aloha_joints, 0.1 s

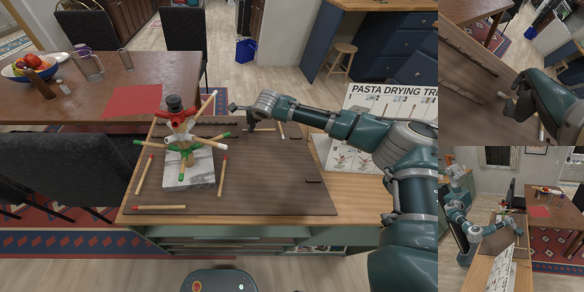R joints 83 41 -95 90 52 -59 62, 654 -131 34, 0 0 -100, 100 0 0, 12, tips 17 28 106, 18 66 108, 6 43 74, -10 40 66, -21 39 60. Torso joints 618. Base. Head 0 50. Camera 131 -3 535, 64 0 -77, 0 -100 0
[1.452, 0.715, -1.658, 1.576, 0.908, -1.028, 1.079, 0.12, 0.017, 0.028, 0.106, 0.018, 0.066, 0.108, 0.006, 0.043, 0.074, -0.010, 0.040, 0.066, -0.021, 0.039, 0.060, 0.618, 0.000, 0.000, 0.000, -0.001, 0.873]

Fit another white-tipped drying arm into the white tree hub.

[1.432, 0.715, -1.664, 1.571, 0.890, -1.011, 1.073, 0.12, 0.018, 0.027, 0.107, 0.018, 0.066, 0.108, 0.006, 0.043, 0.074, -0.010, 0.041, 0.065, -0.021, 0.039, 0.060, 0.618, 0.000, 0.000, 0.000, -0.003, 0.872]
